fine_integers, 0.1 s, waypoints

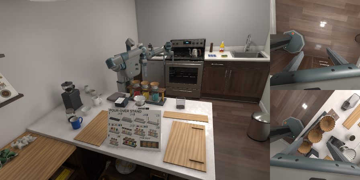R 533 -227 331, 0 0 -100, 83 -56 0, 110. L 401 402 247, 0 0 -100, 75 66 0, 104. Base. Camera 1628 -1341 923, -67 59 -45, 69 72 -10
53312,-22700,33122,-27713,-14761,-24,10995,40057,40179,24724,12869,28636,-47,10441,0,0,0

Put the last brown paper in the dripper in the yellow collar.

done
